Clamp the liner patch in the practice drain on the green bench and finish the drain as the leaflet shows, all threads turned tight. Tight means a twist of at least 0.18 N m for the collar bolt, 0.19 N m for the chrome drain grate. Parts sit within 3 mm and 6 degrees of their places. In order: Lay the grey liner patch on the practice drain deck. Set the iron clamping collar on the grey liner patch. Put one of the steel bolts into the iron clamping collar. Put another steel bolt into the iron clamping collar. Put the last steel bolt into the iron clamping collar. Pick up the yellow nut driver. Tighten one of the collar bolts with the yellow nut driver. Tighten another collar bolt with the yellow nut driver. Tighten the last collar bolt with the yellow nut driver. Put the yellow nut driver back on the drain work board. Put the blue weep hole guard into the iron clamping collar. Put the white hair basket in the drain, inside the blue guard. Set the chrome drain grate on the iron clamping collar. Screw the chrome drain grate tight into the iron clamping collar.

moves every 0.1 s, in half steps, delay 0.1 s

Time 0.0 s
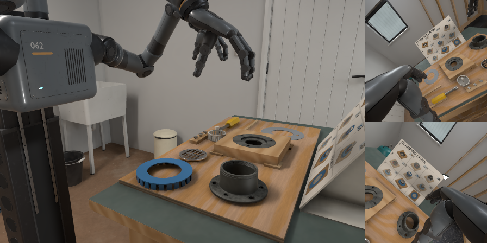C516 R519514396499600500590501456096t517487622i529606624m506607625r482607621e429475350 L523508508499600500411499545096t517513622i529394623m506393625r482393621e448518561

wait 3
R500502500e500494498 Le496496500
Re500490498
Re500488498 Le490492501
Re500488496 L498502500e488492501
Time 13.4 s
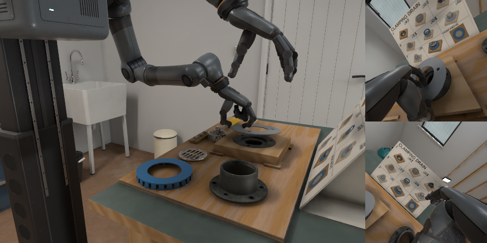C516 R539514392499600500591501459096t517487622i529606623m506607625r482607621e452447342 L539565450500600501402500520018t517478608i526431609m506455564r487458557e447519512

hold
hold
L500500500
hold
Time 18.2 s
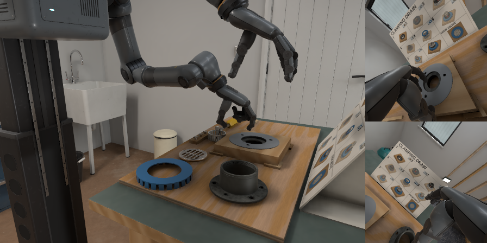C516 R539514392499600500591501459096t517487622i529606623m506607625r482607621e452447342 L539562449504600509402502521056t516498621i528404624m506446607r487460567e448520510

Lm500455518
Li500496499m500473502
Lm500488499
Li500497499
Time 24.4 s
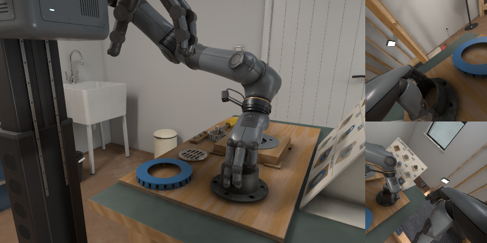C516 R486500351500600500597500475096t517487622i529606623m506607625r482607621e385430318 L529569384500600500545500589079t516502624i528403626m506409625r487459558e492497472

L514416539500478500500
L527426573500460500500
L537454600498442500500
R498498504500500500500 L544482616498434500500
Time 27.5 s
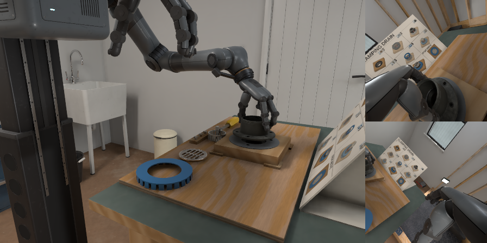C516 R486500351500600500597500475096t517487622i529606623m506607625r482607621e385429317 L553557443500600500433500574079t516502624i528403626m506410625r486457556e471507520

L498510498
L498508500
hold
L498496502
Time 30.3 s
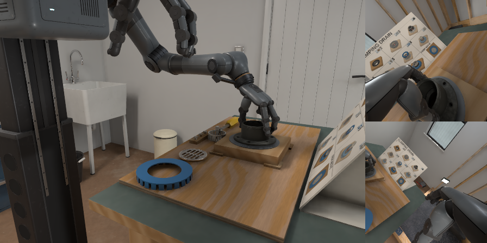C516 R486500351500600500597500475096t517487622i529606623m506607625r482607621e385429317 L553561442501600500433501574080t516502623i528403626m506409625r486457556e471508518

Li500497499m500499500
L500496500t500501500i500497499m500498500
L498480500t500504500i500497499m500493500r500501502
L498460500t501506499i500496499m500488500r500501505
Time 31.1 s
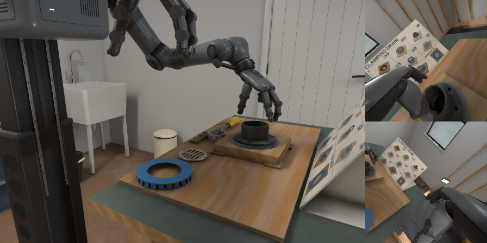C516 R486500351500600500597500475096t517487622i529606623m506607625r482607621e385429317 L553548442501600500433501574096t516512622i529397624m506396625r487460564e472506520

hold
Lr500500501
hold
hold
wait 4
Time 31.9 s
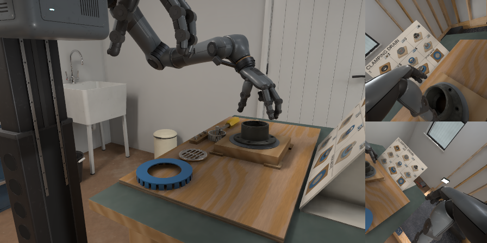C516 R486500351500600500597500475096t517487622i529606623m506607625r482607621e385429318 L553548442500600500433500574096t517511622i529396624m506395625r487460566e473506520

L502500500
hold
L500500500
hold
L500504500
L500522504
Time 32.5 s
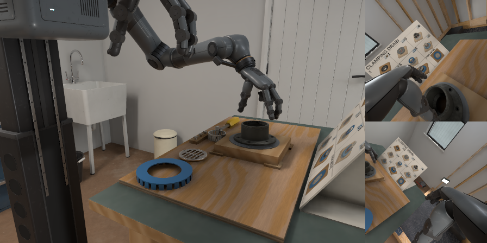C516 R486500351500600500597500475096t517487622i529606623m506607625r482607621e385429317 L553548442500600500433500574096t517511622i529396624m506395625r487460566e473506520

L501540508
L501546508
L502542504
L500536500
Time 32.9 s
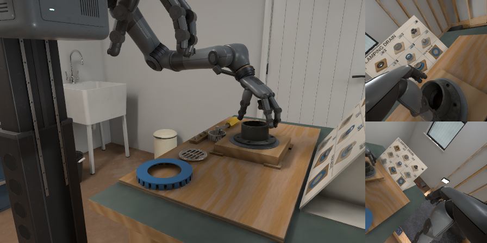C516 R486500351500600500597500475096t517487622i529606623m506607625r482607621e385429318 L554557443500600500433500574096t517511622i529396624m506395625r487460566e471507520

L500528500
L500516500
hold
hold
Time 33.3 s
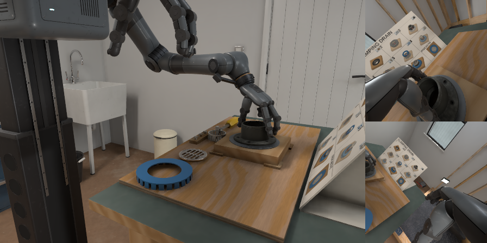C516 R486500351500600500597500475096t517487622i529606623m506607625r482607621e385429318 L553561443500600500433500574096t517511622i529396624m506395625r487460566e471508519

hold
Lt500493501i499507500m500504499
hold
Lt500498501i499506500m500504500
Li499506500m500506500
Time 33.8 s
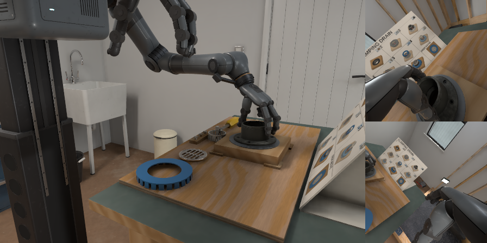C516 R486500351500600500597500475096t517487622i529606623m506607625r482607621e385429317 L553561444500600500433500574092t516510622i528403624m506399624r487460566e471508519

Li500502500
Lm500505500
Lm500505500
Lm500505500
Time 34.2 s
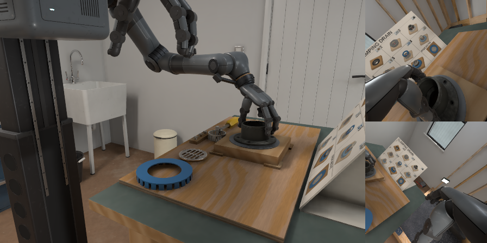C516 R486500351500600500597500475096t517487622i529606623m506607625r482607621e385429318 L554561443500600500433500574088t517509623i528405624m506405624r487460566e471508519

Lm500505500
Lt500492502i500505501m500503500
Lt501478503i499512501m500509499r500500498
Lt501465503i499518501m500516499r500500497
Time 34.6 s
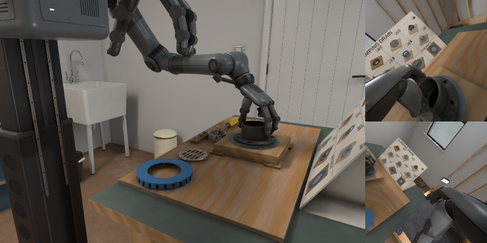C516 R486500351500600500597500475096t517487622i529606623m506607625r482607621e385429317 L554561443501600500433500574082t517506624i528407625m506408624r487460566e471508519

Lt501464501i499519500m500518498
Lt501467500i498521500m500520498r500500497
Lm500520497r500500497
hold
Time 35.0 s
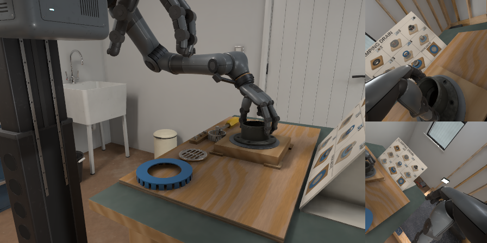C516 R486500351500600500597500475096t517487622i529606623m506607625r482607621e385429318 L553561443501600500433501574076t517500625i528407625m506408625r487460562e471508519

Lr500500497
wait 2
L498496500r500499498
L498494500
L498498498500502500500
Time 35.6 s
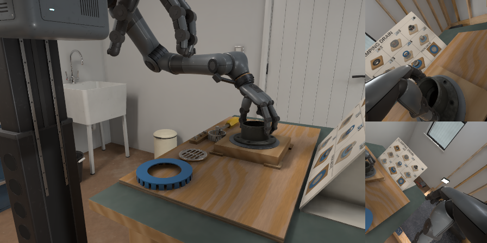C516 R486500351500600500597500475096t517487622i529606623m506607625r482607621e385429318 L553561443501600500433500574076t516500625i528407625m506408625r487459558e470508519

L496502498r500499499
hold
hold
hold
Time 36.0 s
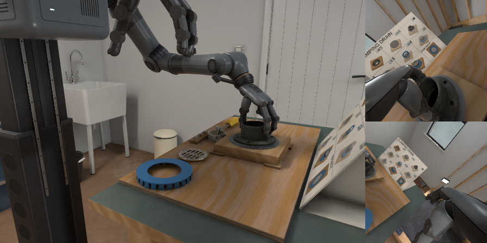C516 R486500351500600500597500475096t517487622i529606623m506607625r482607621e385429317 L553561443501600500433501574076t516500624i528407625m506409625r487458557e470508519

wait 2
L498496498500502500500
L498494498
L498498498
L498502498
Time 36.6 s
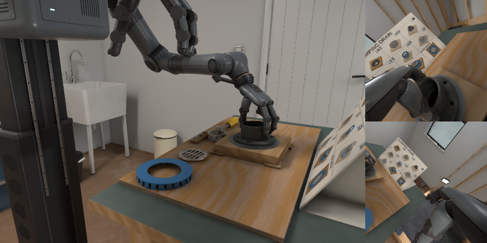C516 R486500351500600500597500475096t517487622i529606623m506607625r482607621e385429317 L553561443501600500434501575076t516501624i528408625m506409625r487458557e470508519

hold
hold
Lt503469500r500499499
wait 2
Lt503477501i499515500m500515498
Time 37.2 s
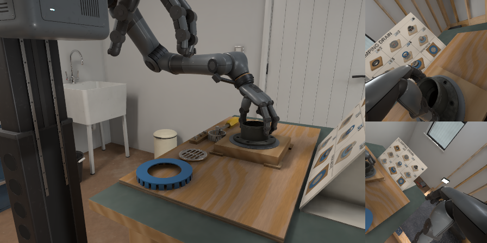C516 R486500351500600500597500475096t517487622i529606623m506607625r482607621e385429317 L553561443501600500434501575076t516501624i528408625m506409625r486457556e471508519

L498498498t501492501i500505500m500505500
Lt500501500i500499500m500499500
Lt500501500
Lt500501500i500498500m500498500
Lt500501500i500498500m500498500
Lt501504499i501493500m500493500r500501502
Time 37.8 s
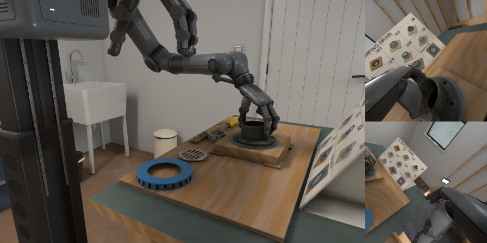C516 R486500351500600500597500475096t517487622i529606623m506607625r482607621e385429317 L553560443501600500434501575082t515504624i528406625m506406625r486457556e471508519

L500498502t501508498i501491500m500488500r500502506
L500482502t502508498m500491500r500503507
L500462502t501505499r500502506
L500444502t501500500i500499500r500500505
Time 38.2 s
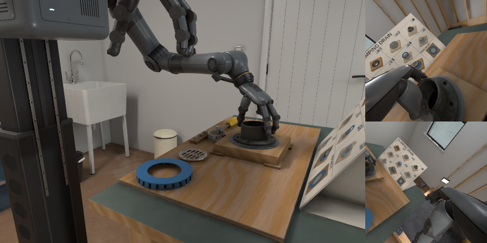C516 R486500351500600500597500475096t517487622i529606623m506607625r482607621e385429318 L553558443501600500434501575096t517512622i529396624m506396625r487460562e471507520

L498438502t500498501
L498458500
Lr500500501
hold
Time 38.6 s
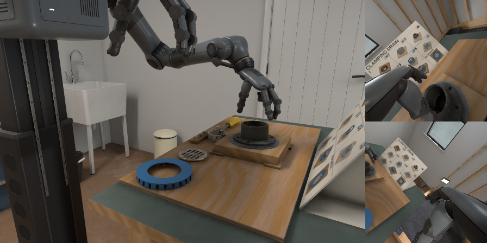C516 R486500351500600500597500475096t517487622i529606623m506607625r482607621e385429317 L553548443501600500434501575096t517511622i529396624m506396625r487459566e473506521

hold
hold
hold
hold
L500522500
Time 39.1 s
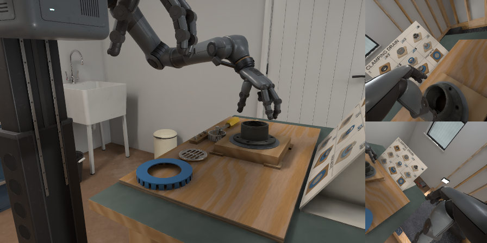C516 R486500351500600500597500475096t517487622i529606623m506607625r482607621e385429317 L553548443501600500434501575096t517511623i529396624m506396625r487460567e473506521

L500542500
L500548500500502502500
L500540500
L500534500500500500500
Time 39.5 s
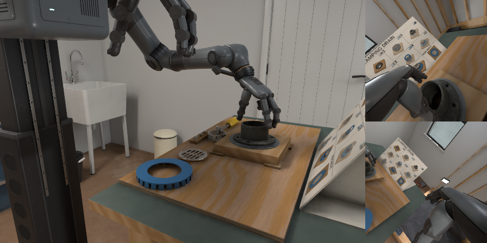C516 R486500351500600500597500475096t517487622i529606623m506607625r482607621e385429317 L553557443500600500434500575096t517511623i529396624m506396625r487460567e472507520

L500528500
L498516500
hold
L500500500
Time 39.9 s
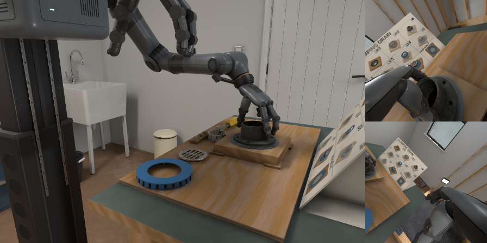C516 R486500351500600500597500475096t517487622i529606623m506607625r482607621e385429318 L553561443500600500434500575096t517511623i529396624m506396625r487460567e471508519

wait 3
Lt500496501i500505501m500505500
Li500505501
Li500504500
Lt500496501i500496499m500505500
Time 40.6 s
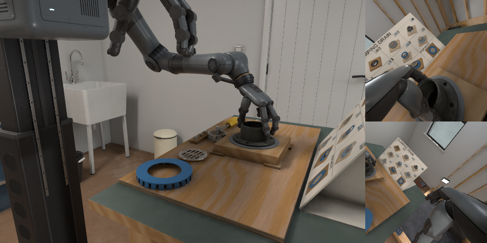C516 R486500351500600500597500475096t517487622i529606623m506607625r482607621e385429317 L553561443500600500434500575090t517508623i528402626m506400625r487460567e471508519

Lt500499500m500505500
Lm500505500
Lm500505500
Lm500505500
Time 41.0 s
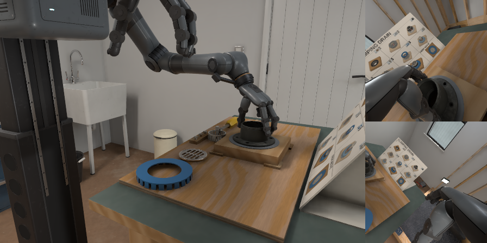C516 R486500351500600500597500475096t517487622i529606623m506607625r482607621e385429318 L553561443500600500434500575088t517506623i529397625m506406625r487460567e471508519

Lm500505500
Lt500492502i500503501m500503500
Lt500478502i499510502m500508499r500500497
Lt501465501i499516503m500515498
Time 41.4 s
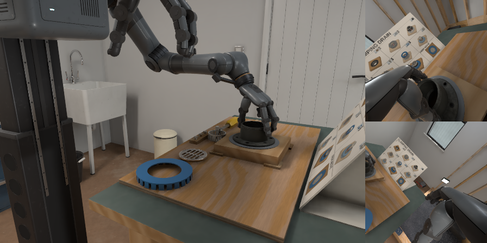C516 R486500351500600500597500475096t517487622i529606623m506607625r482607621e385429317 L553561443500600500434500575082t517503624i528401626m506408625r487460566e471508519

Lt501465500i499515503m500518498r500500497
Lt501467498i499513502m500521497r500500497
Li499513502r500500497
Li499514502r500500497
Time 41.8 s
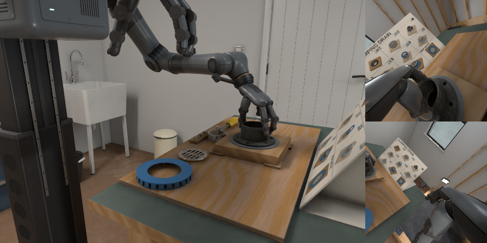C516 R486500351500600500597500475096t517487622i529606623m506607625r482607621e385429317 L553561443500600500434500575077t516500624i528405627m506408624r487460561e471508519

Lt502467499i499512502r500500497
hold
Lr500499497
hold
hold
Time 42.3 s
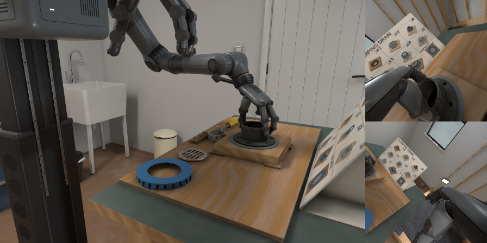C516 R486500351500600500597500475096t517487622i529606623m506607625r482607621e385429318 L553561443500600500434501575078t516500624i528403626m506408624r487459558e471508519

L500498500r500499499
L500498500502498500500
L500498500502496500500
L500498500500494500500
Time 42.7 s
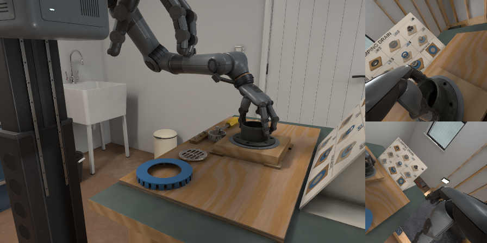C516 R486500351500600500597500475096t517487622i529606623m506607625r482607621e385429317 L553561443500600500433500574078t516500624i528403626m506408624r487458557e470508519

hold
L500500500
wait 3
Lt504467499r500499500
hold
hold
Lt501483501i500507501m500510499
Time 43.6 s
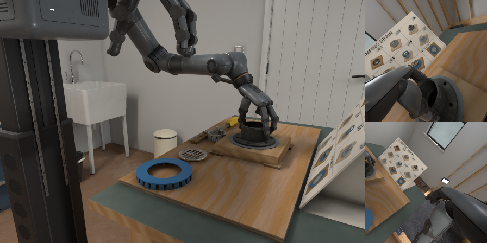C516 R486500351500600500597500475096t517487622i529606623m506607625r482607621e385429317 L553561443500600500432501573078t517500624i528403626m506408624r486457557e470508519

L500498500t499500500i500501500m500500501r500501500
Lt499501500i500499500m500499500
Lt499501500i500498500m500499500
Lt500501501i500498500m500498500
L500496502t500501501i500499500m500497500
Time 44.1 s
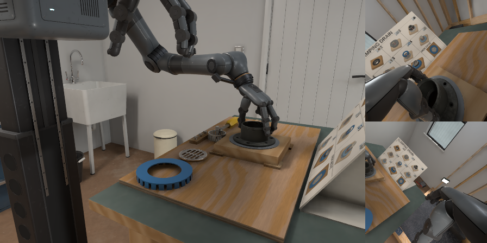C516 R486500351500600500597500475096t517487622i529606623m506607625r482607621e385429318 L553561443500600500432500573083t516503624i528401626m506406625r487458557e470508519

L500480502t500506499i500496499m500490500r500501504
L500462502t501506498i501494498r500502506
L500444500r500501507
L498440500r500501506
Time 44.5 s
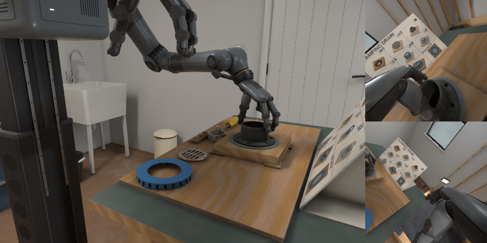C516 R486500351500600500597500475096t517487622i529606623m506607625r482607621e385429318 L553556443500600500432500573093t516508623i529398625m506398625r487459560e471508520

L498460500t500501500
L500486502i500499499
L500498500r500500501
hold
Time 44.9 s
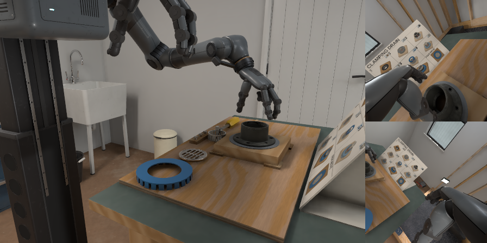C516 R486500351500600500597500475096t517487622i529606623m506607625r482607621e385429318 L553548443500600500432500573096t517511623i529398625m506396625r487460566e472506521

hold
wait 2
Rm500499500
Rm500485500r501492501
Rm500453486r503463497
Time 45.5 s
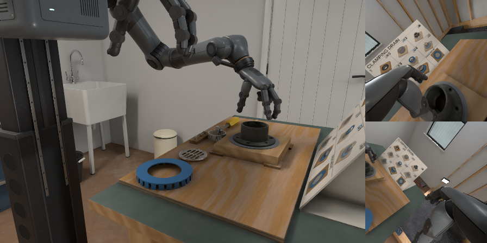C516 R486500351500600500597500475096t517487622i529606623m506606625r482607621e385429318 L553548443500600500432500573096t517510623i528400625m506396625r487460566e472506521

Ri500499500m500445466r505438472
Rm500457454r504446451
Rm500481464r502472455
Rr500493475
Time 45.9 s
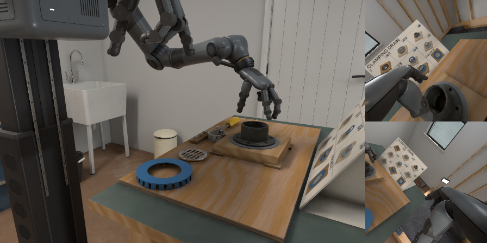C516 R486500351500600500597500475073t517487622i529605624m506550593r487546596e385429318 L553548443500600500432500573096t517510623i528400625m506396625r487460566e472506521

hold
Rr500500494
R503510514502498500500t500505502i499490502 L501494516500496500500
R508526541504496500500t500511502i498484500 L498484546500494500500
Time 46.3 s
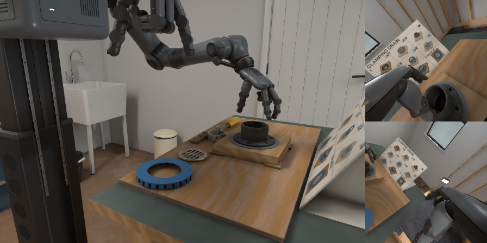C516 R486500351500600500597500475070t517487622i529605624m506544575r487540569e385430317 L553548443500600500432500573096t517510623i528400625m506396625r487460566e472506522

R514542566504492500500i499485498 L497474574500490500500
R517548580504490500500t500510500i499489492 L497466598500488500500
R518552588504490500500t500509496i499489486 L496462610500488502500
R519560596506490499500t500511491i499489487e586544500 L496460612500486502500
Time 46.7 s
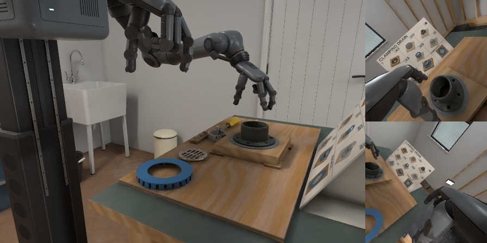C516 R488508363500600503598501480050t517499624i527587622m506544575r487540567e395434316 L552543457501600500427501568096t517510623i528400625m506396625r487460566e467503530

R521566602508490499500t500512485i499489492e594550507 L496460610500486500500
R521566602506490499500t500511487i499490497e595558515 L496462608502486500500
R521564602506488501500t500510492i499489500e592560523 L495466594502488500500
R521564602508488501500t500510497i499495500 L497474574500492502500
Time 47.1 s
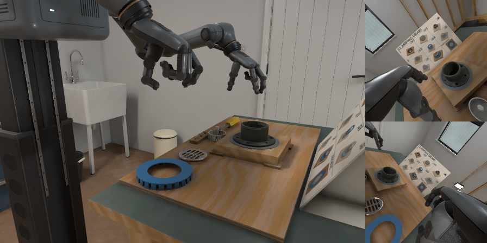C516 R493521384499600508599502487028t517514610i526572609m506544575r487540567e414445317 L551534481501600500420501560096t517510623i528400625m506396625r487460566e457497542

R521566602508488499500t500511499i500495500 L500484548500494502500
R521566602506490499500t500501500i500498499 L500494520
R521566600506490499500t501505498i500492496m500500497r500500498
R523566603508488499500t500499500i500499500m500500499r500501500 L500500498
